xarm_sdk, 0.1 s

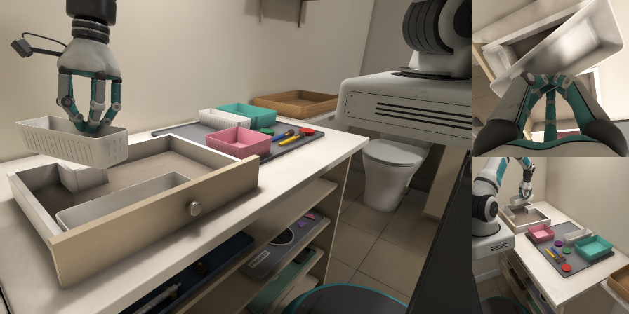R 518 503 953, -7 22 -97, 27 -93 -23, 12, tips 0 -11 145, 9 -2 147, 8 13 147, -8 13 147, -9 -2 147. Base. Camera -16 703 1103, 59 -71 -38, -76 -65 4
arm.set_servo_cartesian([518.0, 502.5, 952.6, -166.5, 0.3, 16.3])
arm.set_gripper_position(62)
arm.move_thumb(0.0, -10.6, 145.1)
arm.move_index(9.2, -1.8, 147.1)
arm.move_middle(8.2, 13.1, 146.6)
arm.move_ring(-8.2, 13.0, 146.8)
arm.move_little(-9.2, -1.9, 147.2)
base.move(0.0, 0.0, 0.0)

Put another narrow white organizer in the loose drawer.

arm.set_servo_cartesian([507.1, 532.5, 950.4, -166.0, -0.1, 3.8])
arm.set_gripper_position(0)
arm.move_thumb(0.0, -8.2, 143.7)
arm.move_index(6.1, 3.0, 144.4)
arm.move_middle(5.4, 7.8, 144.1)
arm.move_ring(-5.5, 7.8, 144.2)
arm.move_little(-6.1, 3.0, 144.4)
base.move(-0.2, 0.0, 0.0)
